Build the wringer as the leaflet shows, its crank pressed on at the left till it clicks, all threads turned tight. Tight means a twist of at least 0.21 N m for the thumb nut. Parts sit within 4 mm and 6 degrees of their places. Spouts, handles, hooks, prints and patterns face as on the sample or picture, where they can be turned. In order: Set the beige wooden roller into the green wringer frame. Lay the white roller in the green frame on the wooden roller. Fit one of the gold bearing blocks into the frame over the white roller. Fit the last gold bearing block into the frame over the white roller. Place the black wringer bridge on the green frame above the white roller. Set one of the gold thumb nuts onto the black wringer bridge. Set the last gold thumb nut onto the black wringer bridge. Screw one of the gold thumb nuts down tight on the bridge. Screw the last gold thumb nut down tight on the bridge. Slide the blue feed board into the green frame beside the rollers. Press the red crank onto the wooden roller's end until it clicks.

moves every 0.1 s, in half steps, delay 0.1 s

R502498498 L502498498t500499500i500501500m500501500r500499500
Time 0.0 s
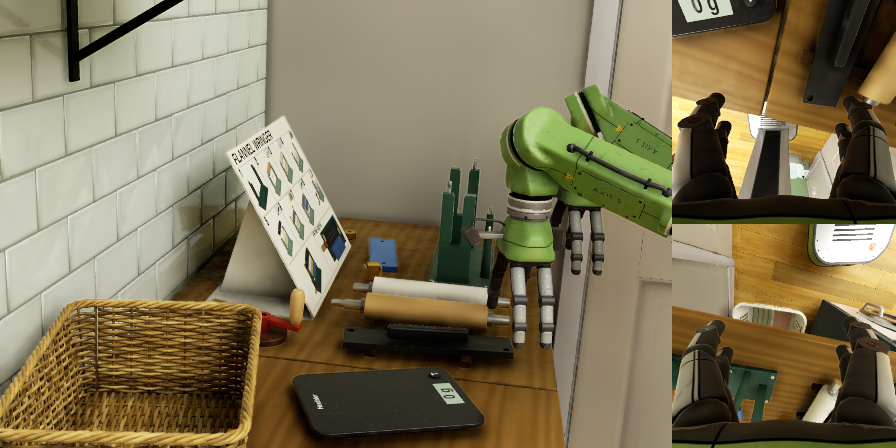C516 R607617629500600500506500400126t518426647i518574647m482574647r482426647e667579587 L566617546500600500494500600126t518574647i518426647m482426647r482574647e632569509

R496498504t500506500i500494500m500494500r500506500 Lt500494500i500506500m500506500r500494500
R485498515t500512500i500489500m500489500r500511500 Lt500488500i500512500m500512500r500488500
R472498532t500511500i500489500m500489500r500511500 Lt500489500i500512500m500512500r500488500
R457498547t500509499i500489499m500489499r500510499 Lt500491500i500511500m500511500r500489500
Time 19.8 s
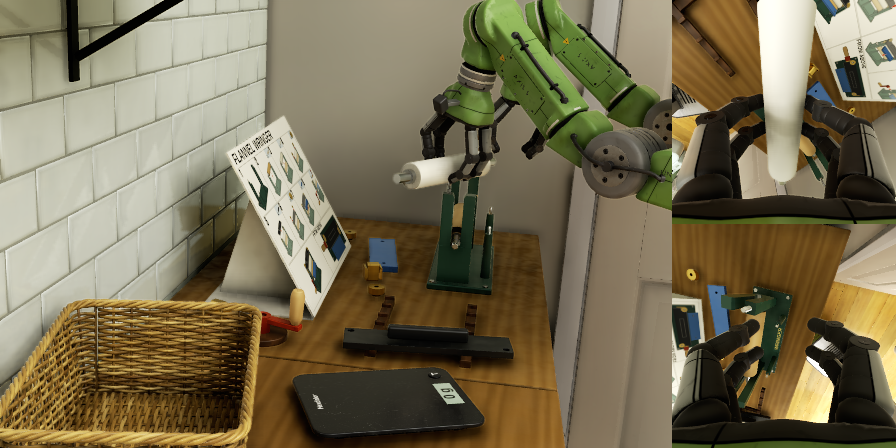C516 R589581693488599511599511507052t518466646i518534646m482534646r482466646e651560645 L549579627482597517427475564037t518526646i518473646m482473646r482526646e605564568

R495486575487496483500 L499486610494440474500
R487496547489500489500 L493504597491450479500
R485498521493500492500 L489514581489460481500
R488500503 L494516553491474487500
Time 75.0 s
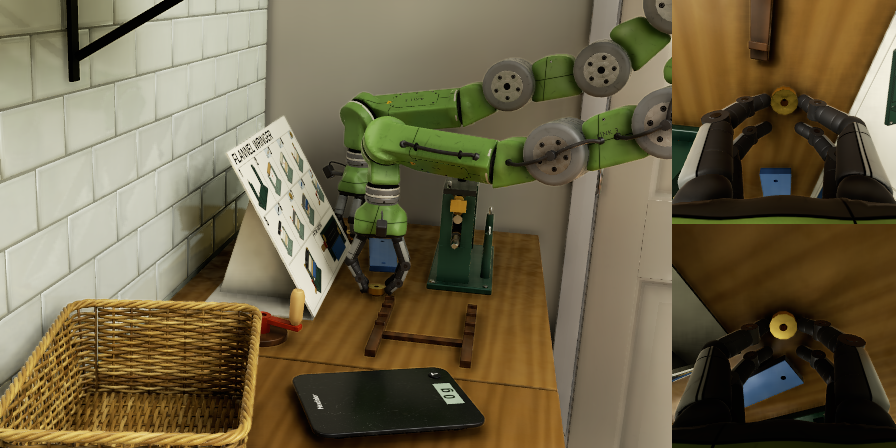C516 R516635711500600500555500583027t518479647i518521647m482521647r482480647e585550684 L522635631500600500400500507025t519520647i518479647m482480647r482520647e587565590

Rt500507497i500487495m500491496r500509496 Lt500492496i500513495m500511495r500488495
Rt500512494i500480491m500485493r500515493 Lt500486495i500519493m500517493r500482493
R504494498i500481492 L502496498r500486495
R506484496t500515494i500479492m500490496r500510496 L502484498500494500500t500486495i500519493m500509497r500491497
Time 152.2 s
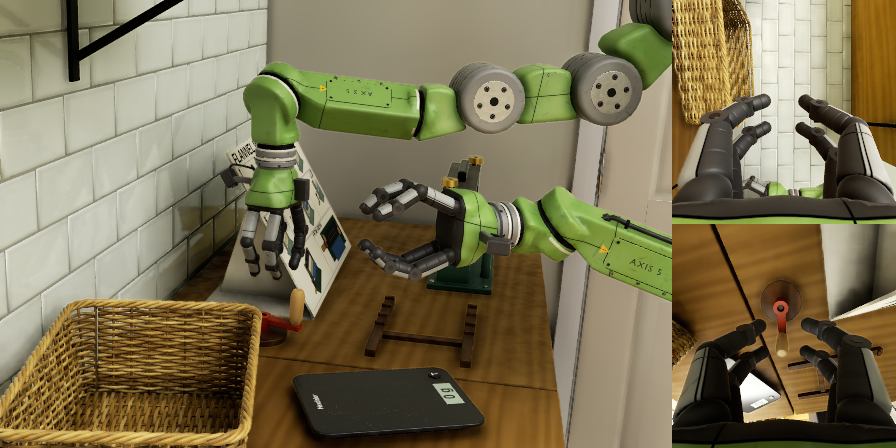C516 R479609573502600499542500591038t518473647i518527647m482527646r482473647e555544582 L511576506405499468501400501030t519523647i518477646m482477646r482523647e643588500

R502500498
R502512496500498502500
R501530492502496502500
R503552492
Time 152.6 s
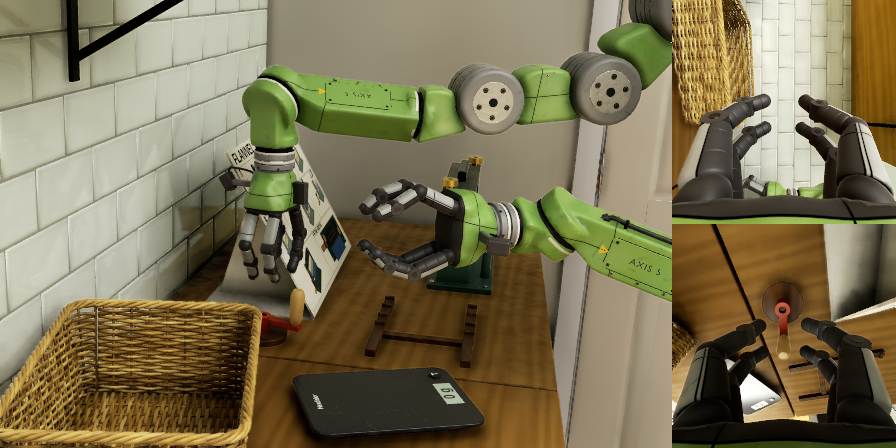C516 R478611572501600499541500591038t518473647i518527647m482527646r482473647e554545581 L511576506405499468501400501030t519523647i518477646m482477646r482523647e643588500

R504564494
R504566498
R504558500
R504544500
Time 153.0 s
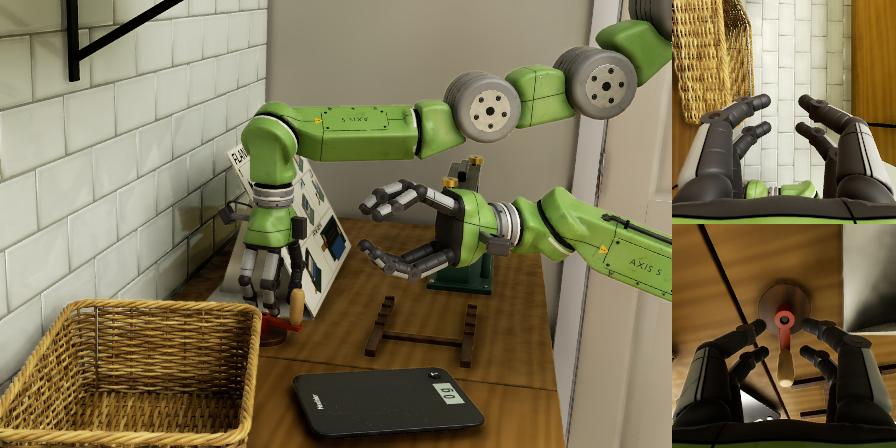C516 R478625571502600500540499592038t518473647i518527647m482527646r482473647e553548581 L511576506405499468501400501030t519523647i518477646m482477646r482523647e643588500

R504528500
R504512500
R504502500
hold
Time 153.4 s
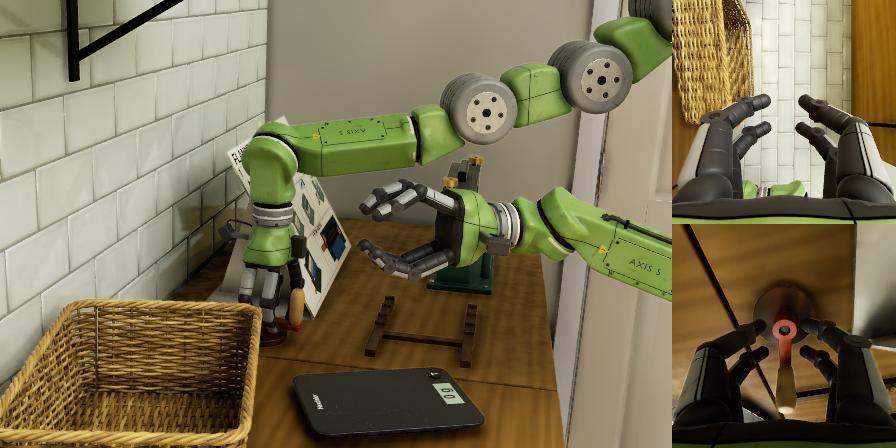C516 R478631572502600500540499592038t518473647i518527647m482527646r482473647e552548580 L511576506405499468501400501030t519523647i518477646m482477646r482523647e643588500

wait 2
R504498498t500503500i500497500m500498500r500503500
R504500500t500505500i500495500m500496500r500505500
Rt500505500i500495500
Rt500505500i500495500m500496500r500505500
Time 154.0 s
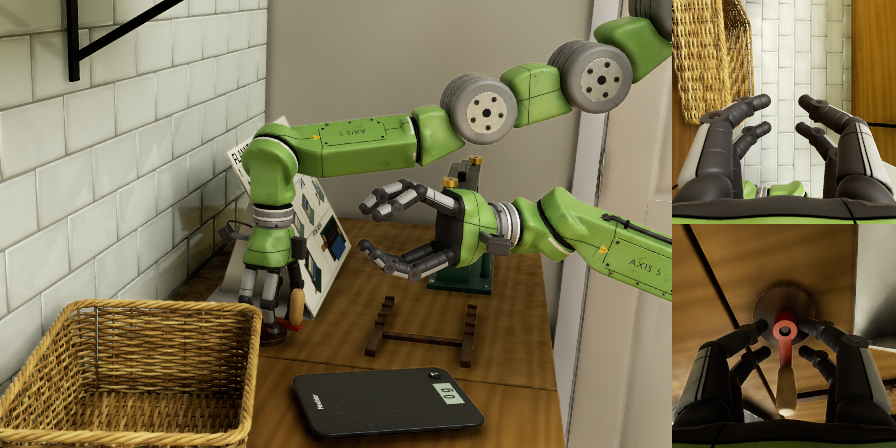C516 R478631572501600500540500592031t518477647i518524647m482525646r482476647e552548580 L511576506405499468501400501030t519523647i518477646m482477646r482523647e643588500

Rt500505500i500495500m500496500r500505500
Rt500505500i500495500m500496500r500505500
Rt500505500i500498500m500496500r500505500
Rt500499500i500500499m500496500r500505500
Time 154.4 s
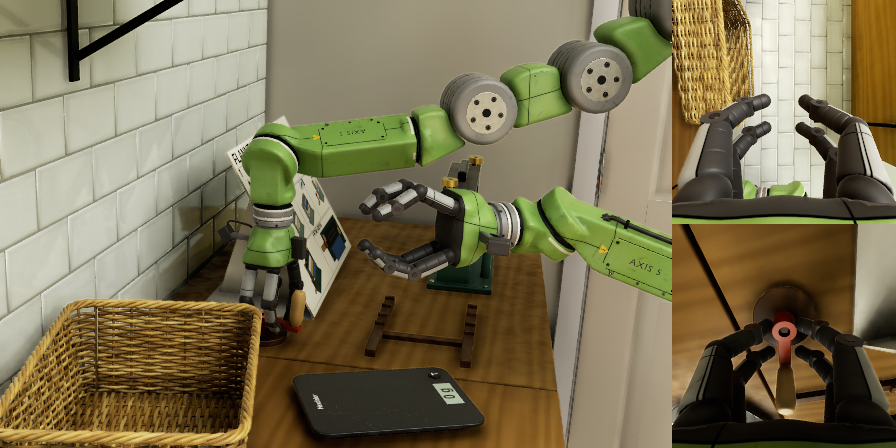C516 R478631572501600500540500592022t518482647i518520647m482520646r482482647e552548580 L511576506405499468501400501030t519523647i518477646m482477646r482523647e643588500

Rm500496500r500505500
Rm500496500r500505500
Rm500496500r500505500
R506494498t500501500i500501500m500499500r500501500
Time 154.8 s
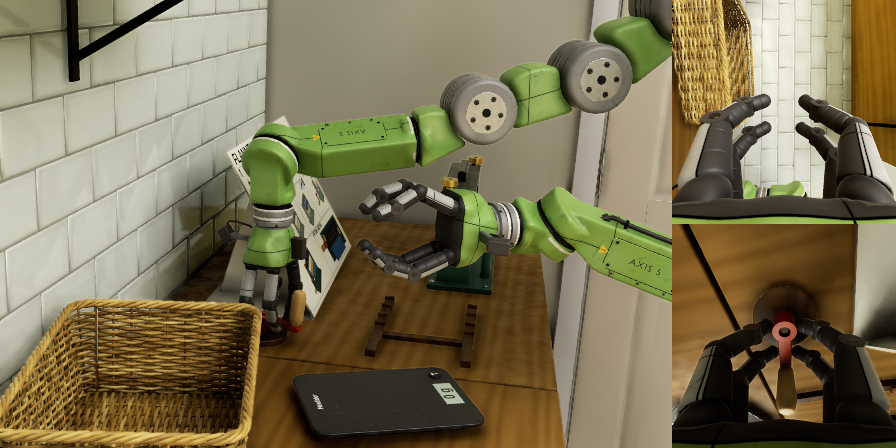C516 R478631572501600500540500592024t518480647i518521646m482516646r482486647e552548580 L511576506405499468501400501030t519523647i518477646m482477646r482523647e643588500

R506482498t500511496i500486495m500486494r500515493
R506466500t500521491i500471488m500472486r500528484
R508452499502502500500t500527486i500462479m500463477r500538475
R514444501508506499500t500520491i500471486m500471484r500530483
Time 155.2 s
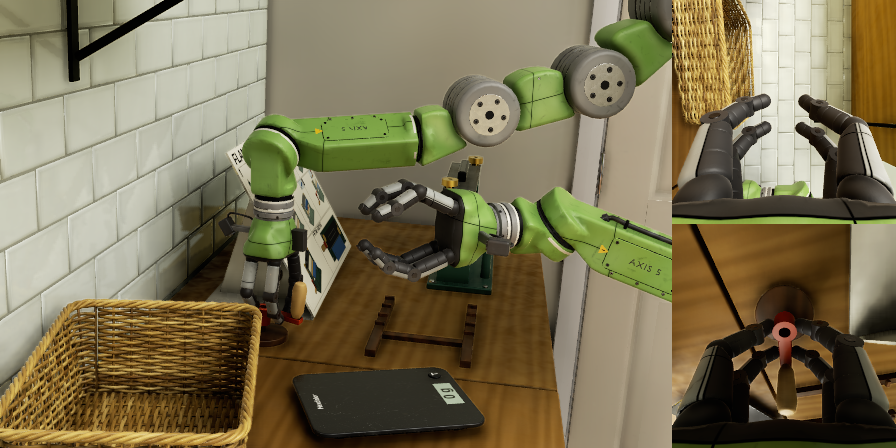C516 R478627572501600500540500592018t518484646i518518645m482514646r482488646e553549581 L511576506405499468501400501030t519523647i518477646m482477646r482523647e643588500

R536442504518514497500m500471484
R561444510526524496500t500522489i500468484m500468482r500533480
R583452518538534497500t500525487i500465481m500464479r500536477
R596462530546540499500
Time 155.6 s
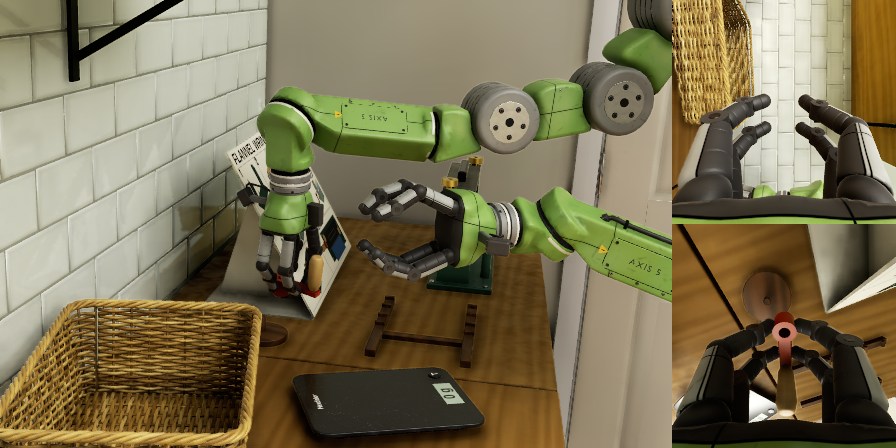C516 R487615573503599513551487585017t519484645i518518645m482514645r482488646e560551579 L511576506405499468501400501030t519523647i518477646m482477646r482523647e643588500

R597476538550542503500
R589488542550542505500
R583498546553540508500
R579504549555538510500
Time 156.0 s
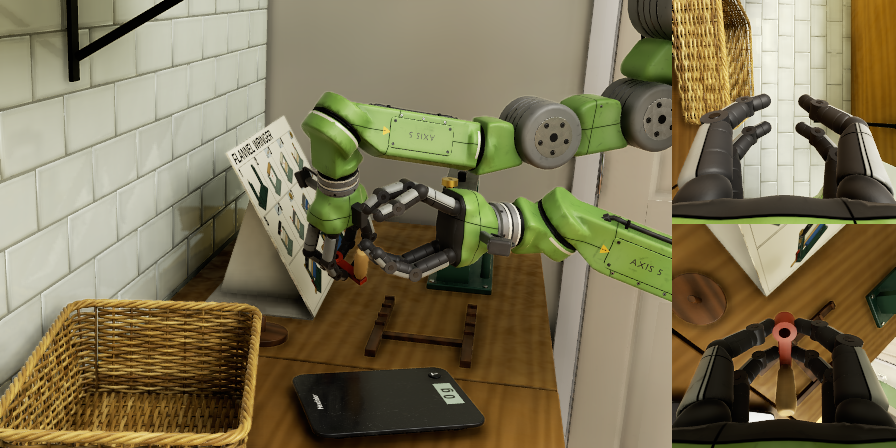C516 R506610582508589544574465558017t519485645i518518645m482514645r482488646e574555575 L512576506405498468501400501030t519523647i518477646m482477646r482523647e643588500

R575510549555536514500
R574512551553534518500
R574516555556530522500
R572520557556528524500
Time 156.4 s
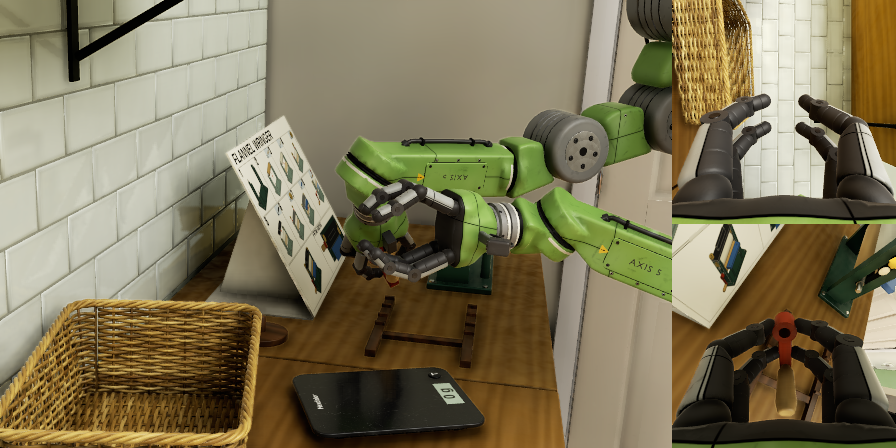C516 R521612593513568572589459522017t519485645i518518645m482514645r482488646e584560575 L511576506405499468501400501030t519523647i518477646m482477646r482523647e643588500

R572524559556526526500
R572526563554522528500
R575528567554518528500
R577528569552514531500
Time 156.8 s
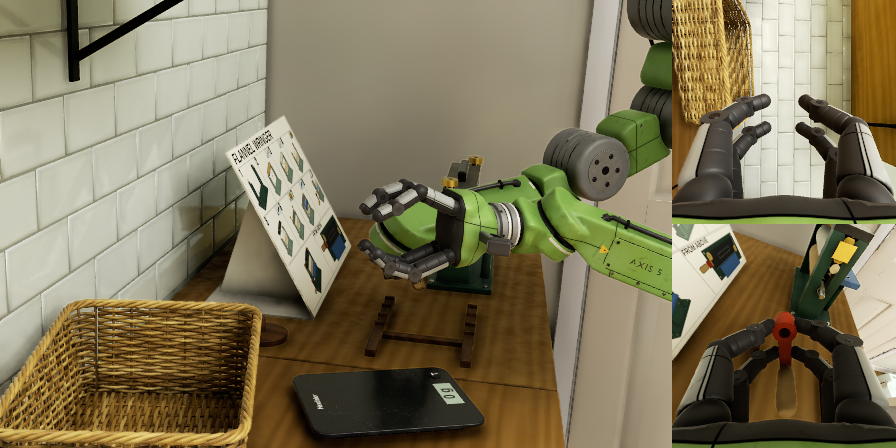C516 R536616606517539590597475492017t519485645i518518645m482514645r482488646e593567577 L511576506405499468501400501030t519523647i518477646m482477646r482523647e643588500

R572528563546510527500
R564522556538506522500e529526516
R547514537525502514500e521514513
R530508522513502507500
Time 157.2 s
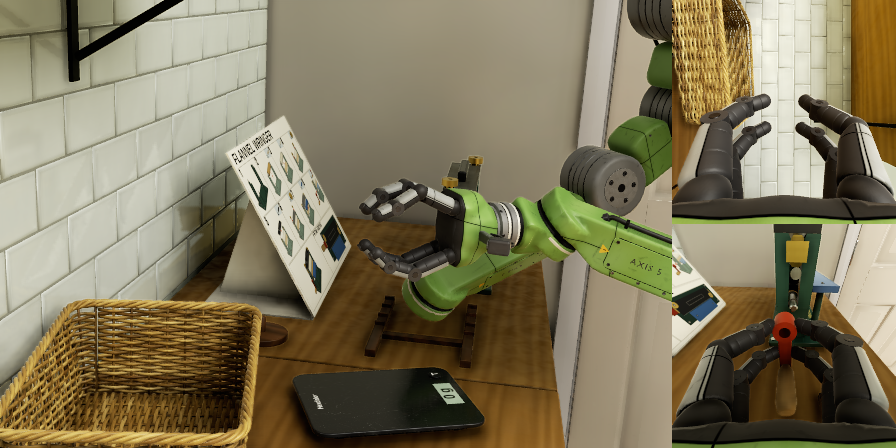C516 R550621619518513597598497482017t519485645i518518645m482514645r482488646e601574581 L511576506405499468501400501030t519523647i518477646m482477646r482523647e643588500

R517502511506502504500
R508500505
hold
hold
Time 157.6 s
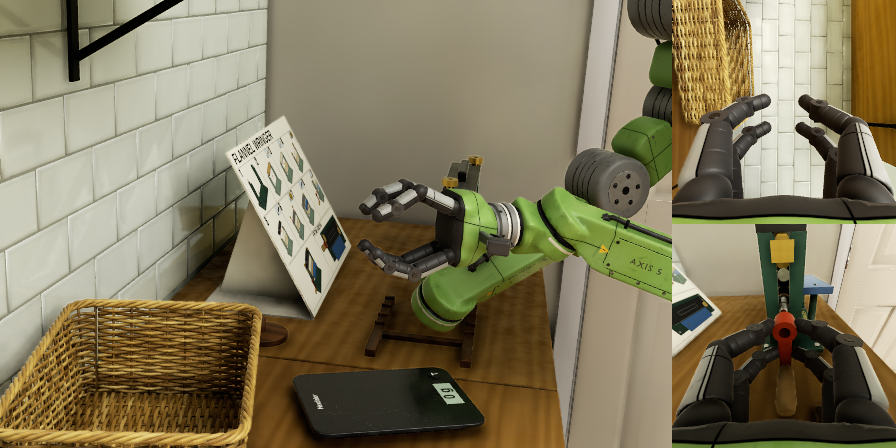C516 R553622622519509598598500481017t519485645i518518645m482514645r482488646e603575582 L511576506405499468501400501030t519523647i518477646m482477646r482523647e643588500

hold
Ri500464480
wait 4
R500498500
hold
hold
hold
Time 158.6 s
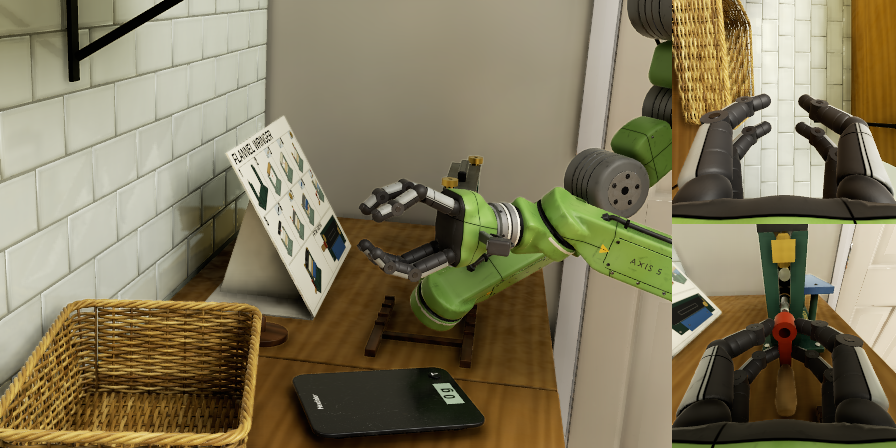C516 R553622622519509598598500481017t519485645i518518645m482514645r482488646e603575582 L511576506405499468501400501030t519523647i518477646m482477646r482523647e643588500

R505498510500498502500t499535477i500452464m500453462r500548460
R507498522502496504500t499540471i500447454m500448452r500552450
R510498527i500447453m500447451r500553449
R510498527500498502500
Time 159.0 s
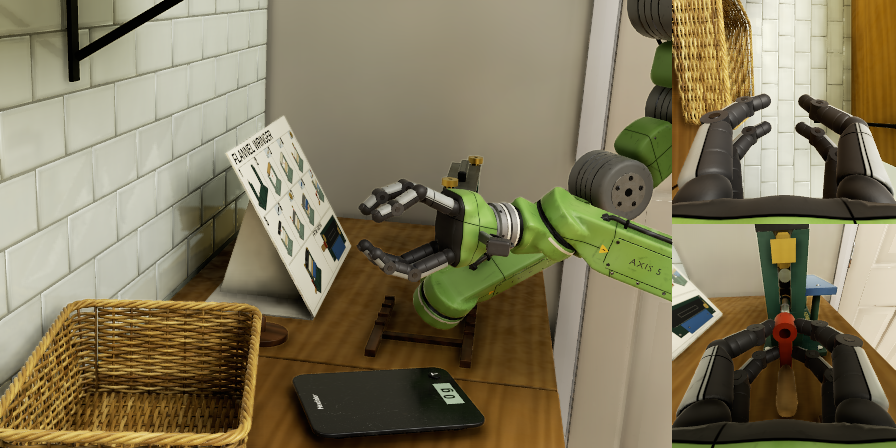C516 R553622624517509598598502483016t518485645i518517645m482514645r482489645e605576583 L511576506405499468501400501030t519523647i518477646m482477646r482523647e643588500

R508498526r500552450
R505498522
R505500520
R508502524
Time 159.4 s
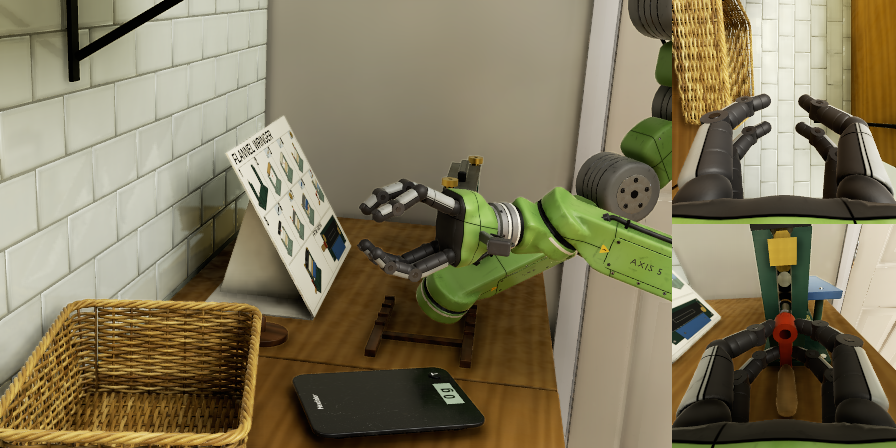C516 R554621629517509598599502483016t518486644i518517644m482514645r482489645e608577585 L511576505405499468501400501030t519523647i518477646m482477646r482523647e643588500

R508502528
R508504526
R507504522
R507504520
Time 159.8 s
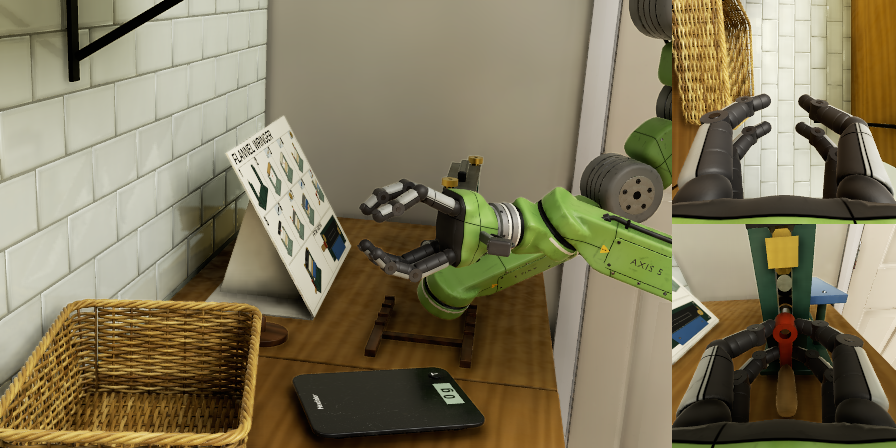C516 R555621633516509598599503483016t518486644i518517644m482514645r482489645e610577586 L512576505405499468501400501030t519523647i518477646m482477646r482523647e643588500

R508504524
R510504527t500539471i500447455r500552449
R508504530
R508504528
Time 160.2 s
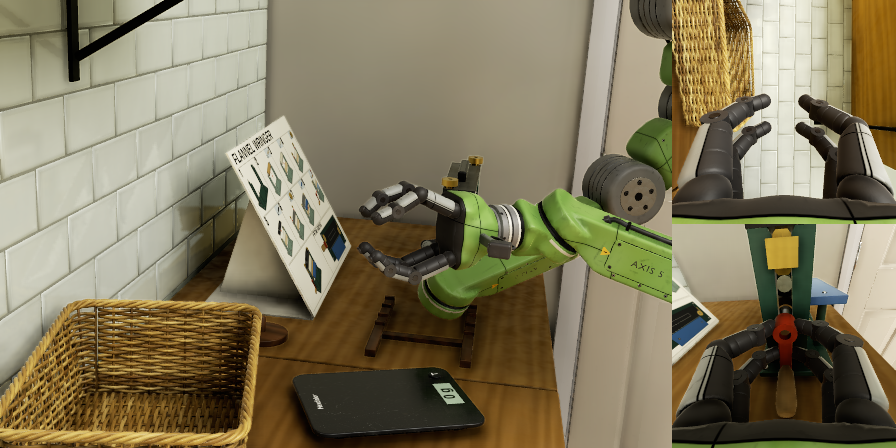C516 R555621633516508598599503483015t518486644i518517644m482514645r482489645e611578586 L511577504405499468501400501030t519523647i518477646m482477646r482523647e643588499

hold
hold
R507504518t500537474i500448459m500449456r500550454
R505504508t500533480i500453468m500454465r500546463
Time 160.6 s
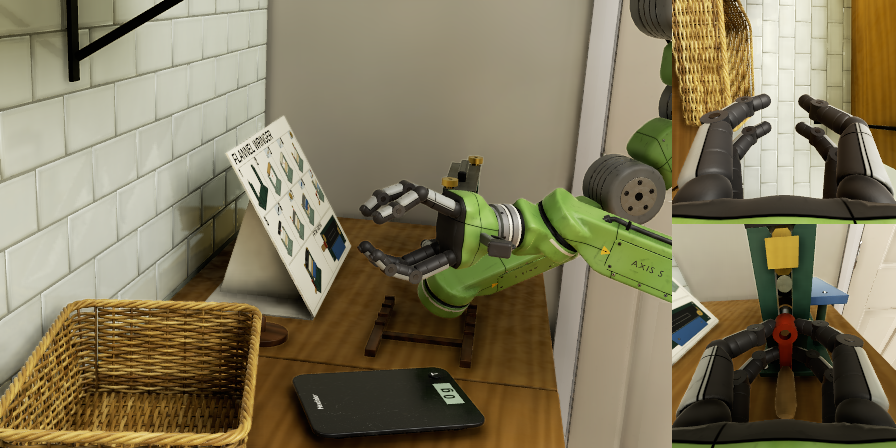C516 R555621633517509598599503483015t519486644i518517644m482514644r482489645e611578586 L511576504405499468501400501030t519523647i518477646m482477646r482523647e643588500

R504504500t500528484i500459475m500459472r500541470
R504504494t499526486i500462478m500462476r500538474
R501504488t499524488i500464481m500465479r500536477
R501504482t499523489i500467483m500467481r500535479
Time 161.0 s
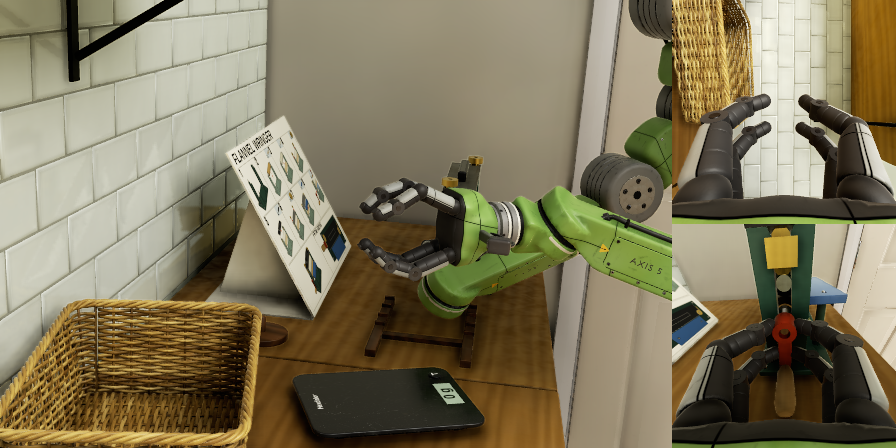C516 R555621633517509598599502483016t519485645i518517645m482513645r482488645e610577586 L512576506405498468501400501030t519523647i518477646m482477646r482523647e643588500

Rt500522489i500468483m500468482r500534480
Ri500469484m500469483r500533480
Rt499521489m500470483
Rt499521490i500470485m500470484r500532481
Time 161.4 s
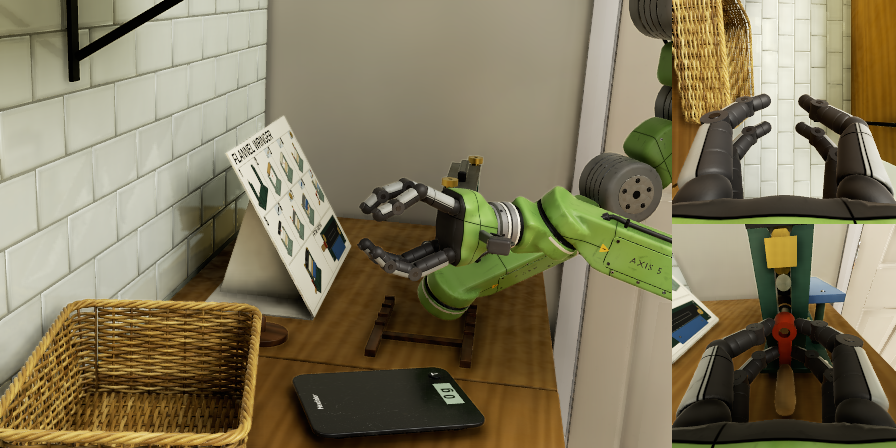C516 R555621632517509598599502483017t519485645i518518645m482514645r482488646e609577586 L512576506405499468501400501030t519523647i518477646m482477646r482523647e642588500

Rt499516493i500477490m500477489r500525487
R502504494t500506498i500492498m500492497r500509497
R502504500t501500500i500501500m500501500r500499500
R502504500t500499500r500499500
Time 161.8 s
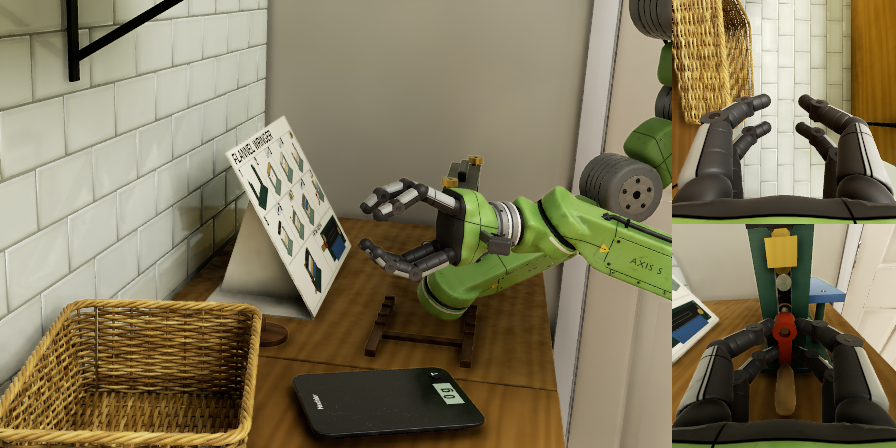C516 R555621632517509598599502483019t519484646i518519646m482515646r482487646e609577586 L512576506405499468501400501030t519523647i518477646m482477646r482523647e642588500

R502502500t500498500i500501500m500501500r500498500
Rt500498499i500501499m500501499r500498499
Rt500494500i500504500m500507500r500493500
Rt499489500i500510500m500513500r500486500
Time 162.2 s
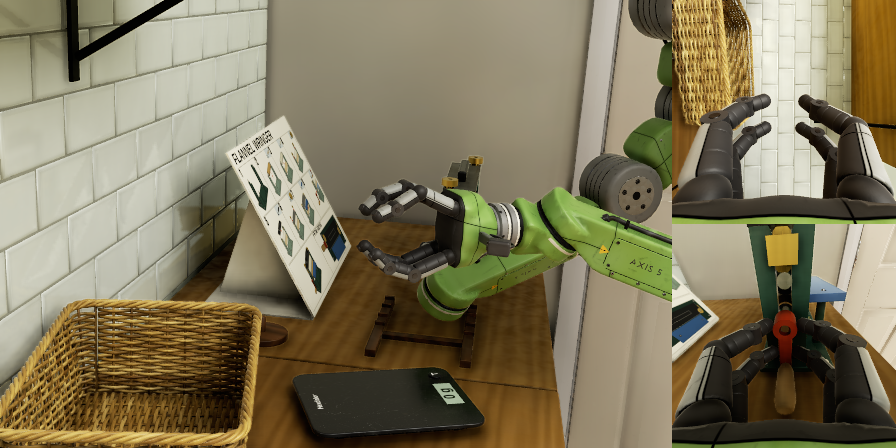C516 R555621632517509598599502483024t519481646i518521646m482517646r482485646e610578586 L511576505405499468501400501030t519523647i518477646m482477646r482523647e642588500

R502500498t499491501i500511501
R501498488i500506501m500507501
R498496474i500500501
R495492460i500498500
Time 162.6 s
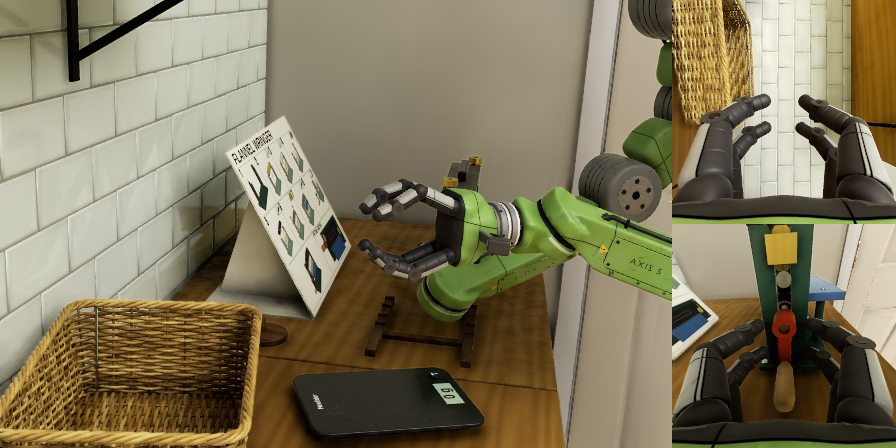C516 R555621631517509598599502483044t519471646i518531647m482528646r482473646e609577586 L511576506405499468501400501030t519523647i518477646m482477646r482523647e643588500

R495488452r500499500
R497476454
R497464460
R498466474
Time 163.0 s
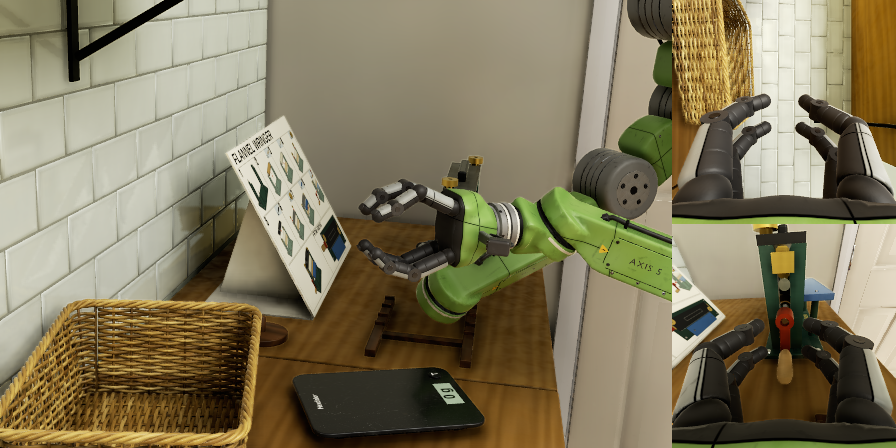C516 R553618621516509598599502484042t519471646i518529647m482529647r482471646e606575583 L511576506405499468501400501030t519523647i518477646m482477646r482523647e643588500

R499474486
hold
R502494498
R502498500
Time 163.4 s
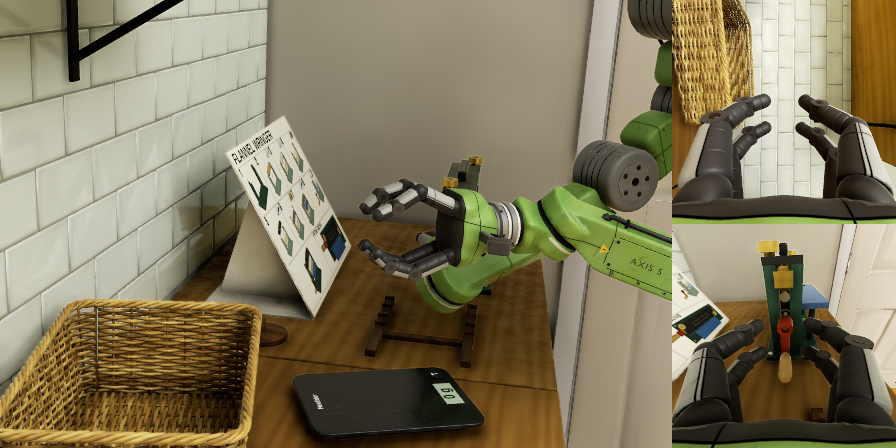C516 R553613618516509598599502483042t519471646i518529647m482529647r482471646e606572582 L511576506405499468501400501030t519523647i518477646m482477646r482523647e643588500

hold
hold
hold
hold
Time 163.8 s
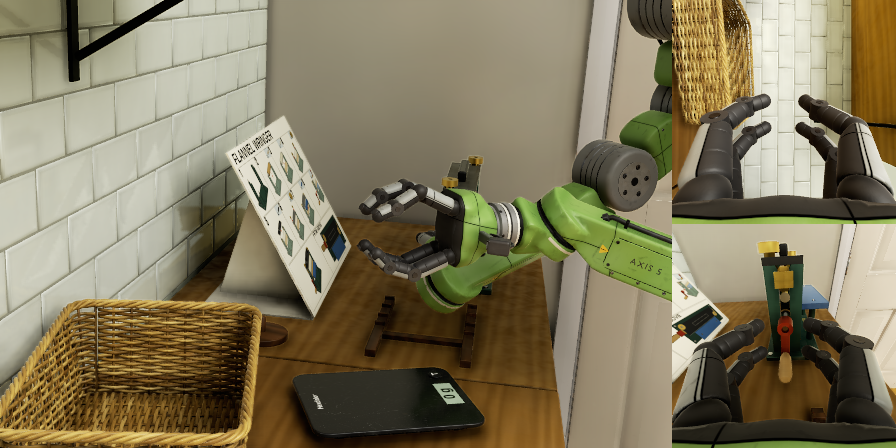C516 R553613618517509598599502483042t519471646i518529647m482529647r482471646e606572582 L511576506405499468501400501030t519523647i518477646m482477646r482523647e643588500

hold
hold
hold
hold
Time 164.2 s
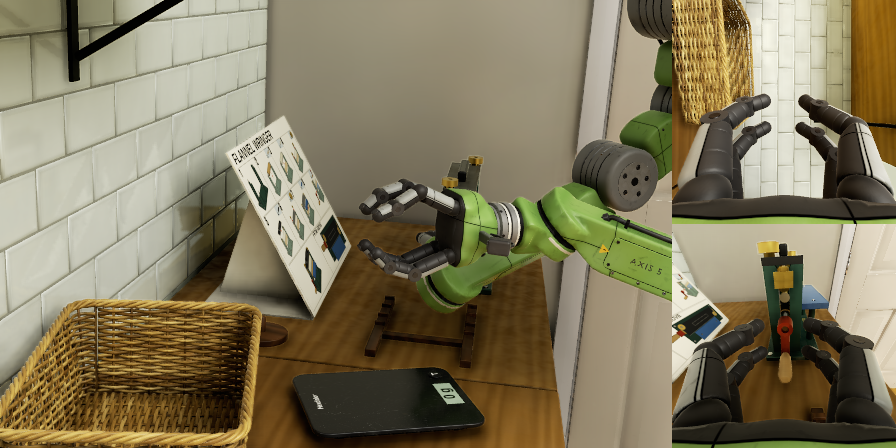C516 R553613618517509598599502483042t519471646i518529647m482529647r482471646e606572582 L511576506405499468501400501030t519523647i518477646m482477646r482523647e643588500

done
